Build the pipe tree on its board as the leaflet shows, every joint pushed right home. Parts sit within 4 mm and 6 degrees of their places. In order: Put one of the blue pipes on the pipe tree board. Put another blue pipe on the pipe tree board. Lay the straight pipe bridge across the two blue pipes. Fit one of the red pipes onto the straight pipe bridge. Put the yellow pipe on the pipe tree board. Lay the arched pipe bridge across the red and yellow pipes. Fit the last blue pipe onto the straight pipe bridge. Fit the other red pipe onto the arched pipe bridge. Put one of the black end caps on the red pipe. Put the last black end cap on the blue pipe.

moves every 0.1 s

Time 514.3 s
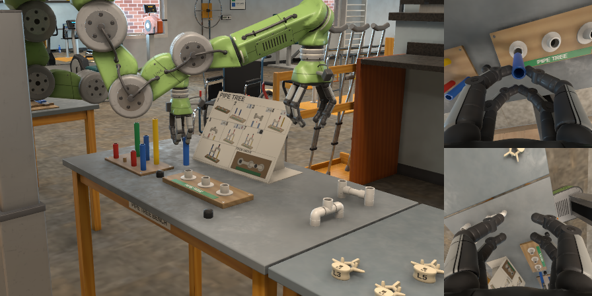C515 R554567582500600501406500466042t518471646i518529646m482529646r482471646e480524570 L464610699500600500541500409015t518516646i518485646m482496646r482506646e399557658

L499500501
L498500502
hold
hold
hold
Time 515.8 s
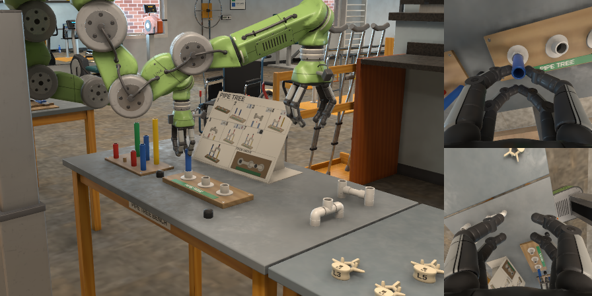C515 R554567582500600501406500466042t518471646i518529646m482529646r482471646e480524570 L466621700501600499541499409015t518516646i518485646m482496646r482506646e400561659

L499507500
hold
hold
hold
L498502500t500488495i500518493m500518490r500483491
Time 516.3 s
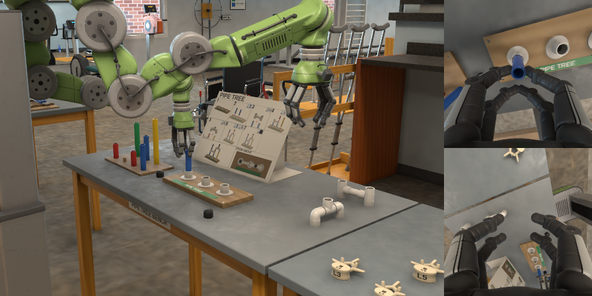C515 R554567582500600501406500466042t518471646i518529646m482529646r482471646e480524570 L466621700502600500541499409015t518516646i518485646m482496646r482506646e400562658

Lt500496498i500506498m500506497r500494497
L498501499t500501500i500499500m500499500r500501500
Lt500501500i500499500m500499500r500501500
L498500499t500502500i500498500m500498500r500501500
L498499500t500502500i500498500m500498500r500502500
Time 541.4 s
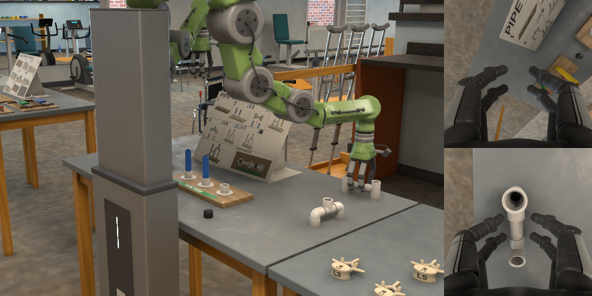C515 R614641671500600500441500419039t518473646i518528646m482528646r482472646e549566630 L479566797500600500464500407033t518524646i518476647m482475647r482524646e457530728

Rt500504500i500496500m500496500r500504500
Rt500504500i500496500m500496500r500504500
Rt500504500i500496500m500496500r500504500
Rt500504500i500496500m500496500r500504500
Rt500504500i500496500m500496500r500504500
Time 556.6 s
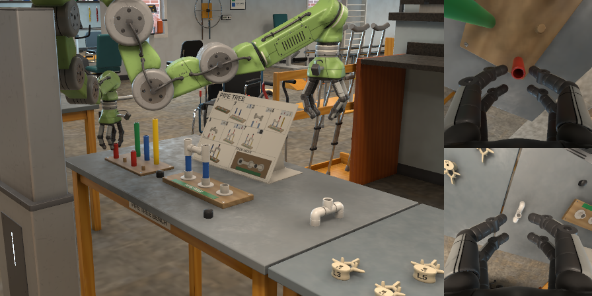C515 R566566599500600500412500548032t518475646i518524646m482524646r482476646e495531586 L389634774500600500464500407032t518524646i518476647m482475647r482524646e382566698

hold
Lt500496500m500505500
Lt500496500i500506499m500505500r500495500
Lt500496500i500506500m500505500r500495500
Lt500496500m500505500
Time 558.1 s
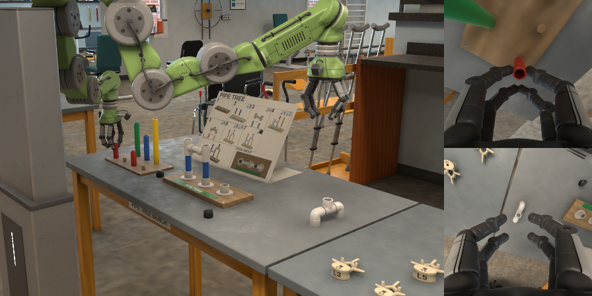C515 R566566599500600500412500548032t518475646i518524646m482524646r482476646e495531586 L389634774500600500464500407016t518518646i518486646m482495646r482506646e382566698

L499493499t500482493i500524489m500523487r500477487
L499483499
L502475495
L507470489
L516468481
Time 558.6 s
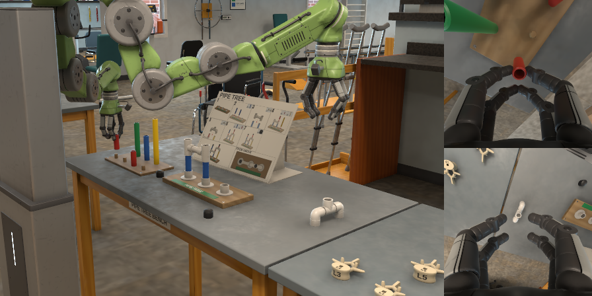C515 R566566599500600500412500548032t518475646i518524646m482524646r482476646e495531586 L391622772500600501464500407015t518517646i518486646m482495646r482506645e382564695

L524470471500500500500
L530473464
L532476461
L533478462
L534478463
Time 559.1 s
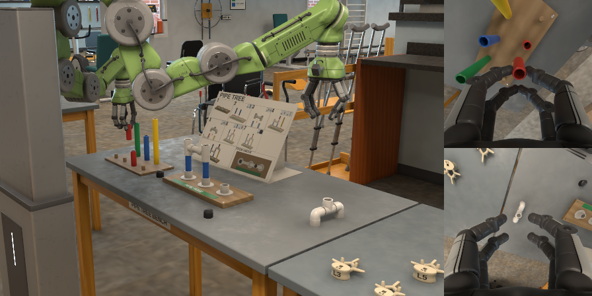C515 R566566598500600500412500548032t518475646i518524646m482524646r482476646e495531586 L408608752500600502464502407015t518517646i518486646m482495646r482506645e386561680

L534477464e506492481
L535475466
L537475469
L538476470e509487493
L539480468e511493495
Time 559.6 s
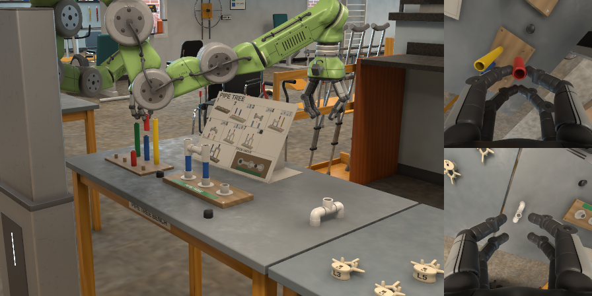C515 R566566598500600500412500548032t518475646i518524646m482524646r482476646e495531587 L428595735500600502464501407015t518517646i518486646m482495646r482506645e389556671

L540485466e511496494
L540490464e511497493
L539494462e510496493
L539495461e511498494
L538496461
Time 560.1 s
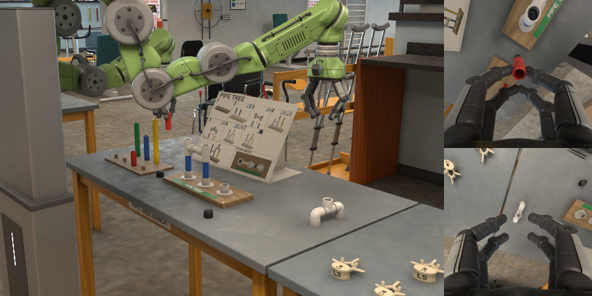C515 R567566598500600500412500548032t518475646i518524646m482524646r482476646e495531587 L448591717499600501464501407015t518517646i518486646m482495646r482506645e394554667

L538497461
L538498460
L537499460
L536499461e519497496
L533501464e519499496
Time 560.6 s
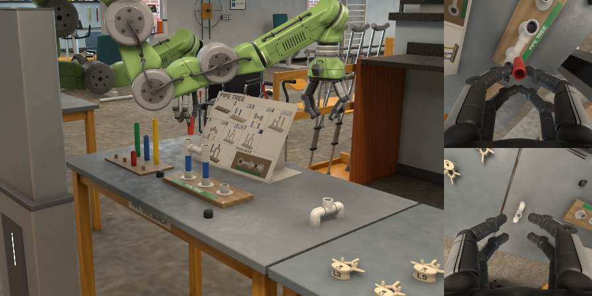C515 R567566598500600500412500548032t518475646i518524646m482524646r482476646e495531587 L471590694499600501464501407015t518517646i518486646m482495646r482506645e402551664

L528502469e518499496
L521502476e514500497
L513504485e509502498
L506503492e505502499
L501501497e502501500
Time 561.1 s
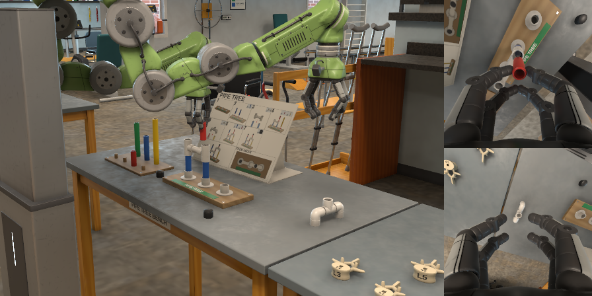C515 R567566598500600500412500548032t518475646i518524646m482524646r482476646e495531586 L480592684500600501464500407015t518517646i518486646m482495646r482506645e409551662

Le501501501
hold
hold
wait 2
L498500501
hold
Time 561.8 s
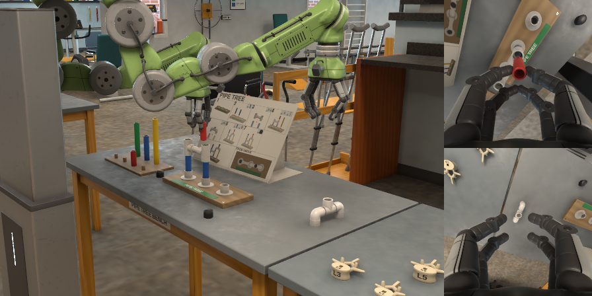C515 R567566598500600500412500548032t518475646i518524646m482524646r482476646e495531586 L480592684500600500464500407015t518517646i518486646m482495646r482506645e409551662

hold
hold
L502502500499500501500
L506506499
L504507499500500501500
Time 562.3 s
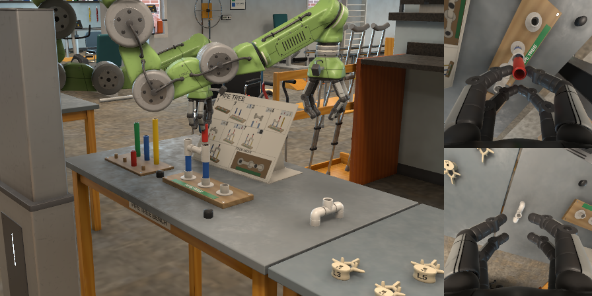C515 R567566598500600500412500548032t518475646i518524646m482524646r482476646e495531587 L481594684499600500464499407015t518517646i518486646m482495646r482506645e411551662

L500507499
L499506500
L498506500
L498507500
L498509500
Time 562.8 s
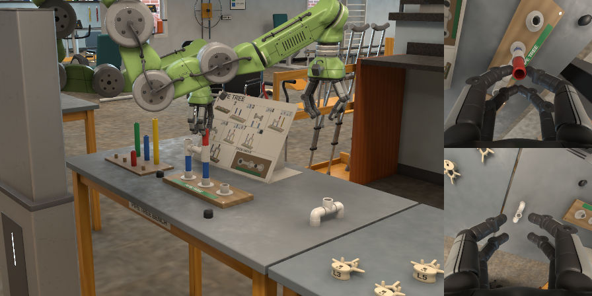C515 R566566598500600500412500548032t518475646i518524646m482524646r482476646e495531586 L482598684498600500465499407015t518517646i518486646m482495646r482506645e411553662

L498511500
L498511500
hold
L498503500
hold
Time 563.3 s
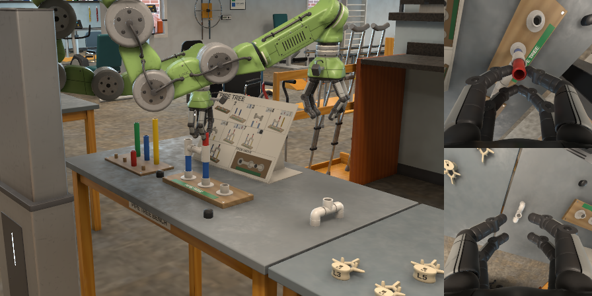C515 R566566598500600500412500548032t518475646i518524646m482524646r482476646e495531587 L482601684499600500464500407015t518517646i518486646m482495646r482506645e410555662

hold
L498502500t500488495i500518492m500517491r500483491
L498501500t500496499i500506498m500506498r500494498
Lt500501500i500499500m500499500r500501500
Lt500501500i500499500m500499500r500501500
Lt500502500i500499500m500498500r500502500
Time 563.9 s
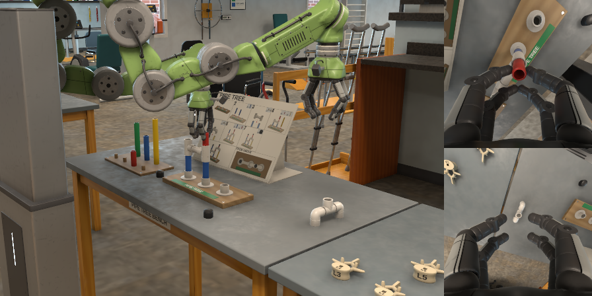C515 R567566598500600500412500548032t518475646i518524646m482524646r482476646e495531587 L482601684499600500464499407019t518518646i518484646m482493646r482507646e410556662

Lt500502500i500498500r500502500
L499499500t500506500i500495500m500493500r500507500
L499497500t500509500i500491500m500484500r500515500
L498488500t500506500i500494500m500484500r500514500
L497479501t500502500i500496500r500511500
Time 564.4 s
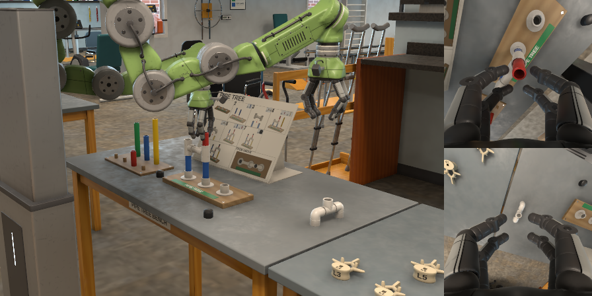C515 R567566598500600500412500548032t518475646i518524646m482524646r482476646e495531586 L482600684498600500464499407034t518527646i518477646m482481646r482519646e410554662

L493478506t500498500
Re501499501 L488482514e497494505
L479488526500500499500
L472493537
L467497542
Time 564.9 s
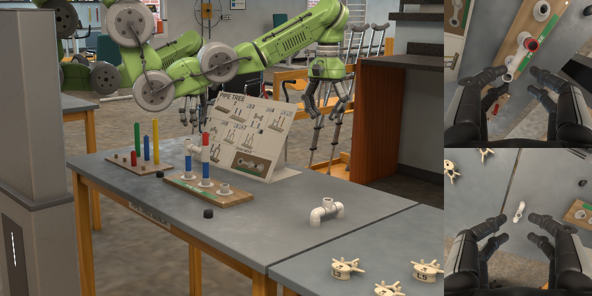C515 R567566598500600500412500548032t518475646i518524646m482524646r482476646e495531586 L474591695500600500464500407034t518525646i518476646m482476646r482524646e406551665

L466498543
L466499544
L466500544
L466500543
L467500543501500500500
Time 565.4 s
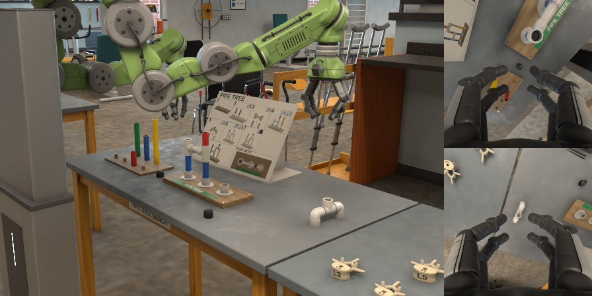C515 R567566598500600500412500548032t518475646i518524646m482524646r482476646e495531586 L456591719500600499464499407033t518525646i518476646m482476646r482524646e400552671

L467501544
L467502544
L468502544
L469503542e497496520
L473504537
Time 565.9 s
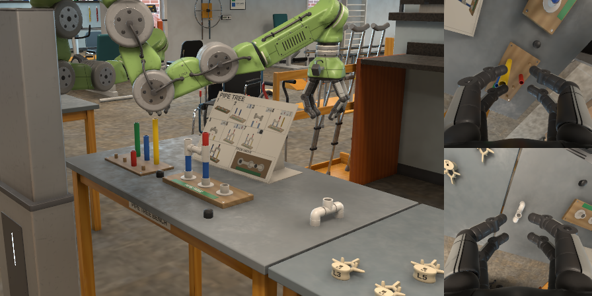C515 R567566599500600500412500548032t518475646i518524646m482524646r482476646e495531586 L439593743500600499464499407033t518525646i518476646m482476646r482524646e398551682

L477505530
L484506520
L491505511
L496503504
L498500501
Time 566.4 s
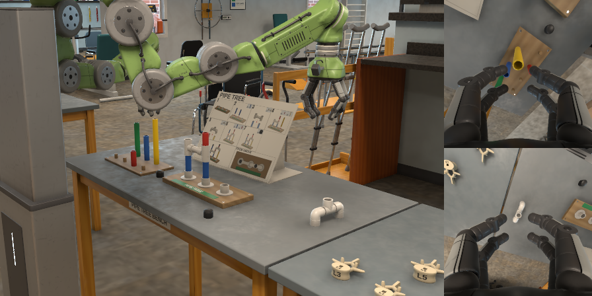C515 R566566599500600500412500548032t518475646i518524646m482524646r482476646e495531586 L431595753500600500464500407034t518525646i518476646m482476646r482524646e397552687

hold
hold
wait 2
L500500499
hold
hold
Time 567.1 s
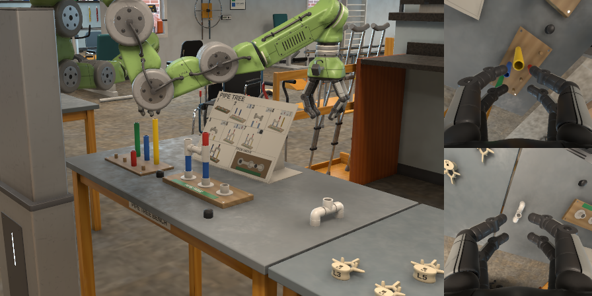C515 R566566599500600500412500548032t518475646i518524646m482524646r482476646e495531586 L432595753500600500464500407034t518525646i518476646m482476646r482524646e397552687

hold
L498509499
L498518499
L498519499
L499515500
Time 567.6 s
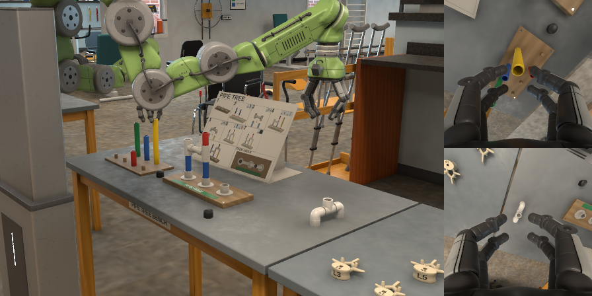C515 R566566599500600500412500548032t518475646i518524646m482524646r482476646e495531586 L431602753500600500464500407034t518525646i518476646m482476646r482524646e396556686

L499509500
hold
hold
hold
Lt500496500i500504500m500505500r500496500
hold
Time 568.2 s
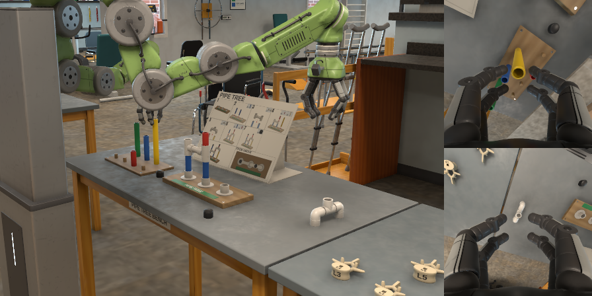C515 R566566598500600500412500548032t518475646i518524646m482524646r482476646e495531586 L432604753500600500464500407030t518523646i518477646m482478646r482523646e396557686

Lt500496500i500504500
Lt500496500i500504500m500505500r500496500
Lt500496500i500504500m500504500r500496500
Lt500496500i500504500m500504500r500496500
Lt500496500i500504500m500505500r500496500
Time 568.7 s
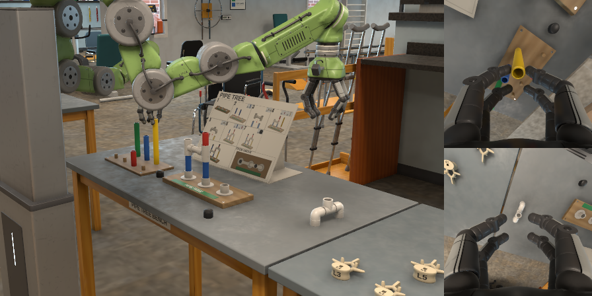C515 R566566599500600500412500548032t518475646i518524646m482524646r482476646e495531586 L432604753500600500464500407019t518518646i518482647m482484646r482517646e396557686

Lt500498500i500501500r500496500
Lt500501500i500499500m500505500r500496500
Lm500505500r500496500
Lm500505500r500496500
Li500501500m500505500r500496500
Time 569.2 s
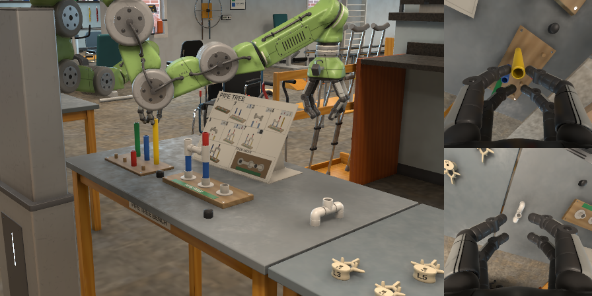C515 R566566599500600500412500548032t518475646i518524646m482524646r482476646e495531586 L432604753500600500464500407021t518518647i518481647m482491647r482512646e396557686

Lm500505500r500496500
Lm500505500r500496500
Lr500496500
Lr500496500
Li500502500r500499500
Lt500493498i500511497m500511495r500490496
Lt500486495i500520492m500520489r500482490
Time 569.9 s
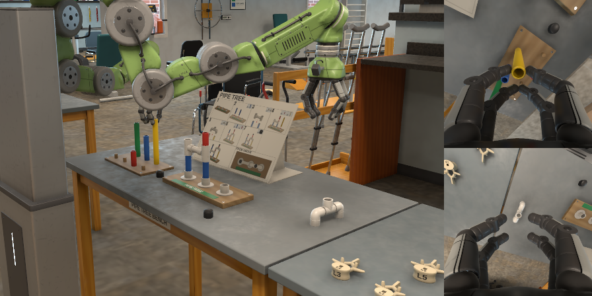C515 R566566599500600500412500548032t518475646i518524646m482524646r482476646e495531586 L432604753500600500464500407019t518518646i518483647m482495647r482508647e396557686

Lt500482492i500525488m500525485r500476486
L499494499
L499484499m500524486
L503479496t500484493r500477487
L510479489
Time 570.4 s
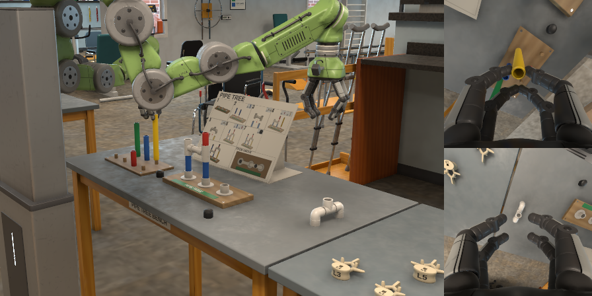C515 R566566599500600500412500548032t518475646i518524646m482524646r482476646e495531586 L432598753500600500464500407015t518516646i518485646m482497646r482507646e396554686

L519482480
L528485472e509493490
L534487466e511495488
L536487465
L536488464
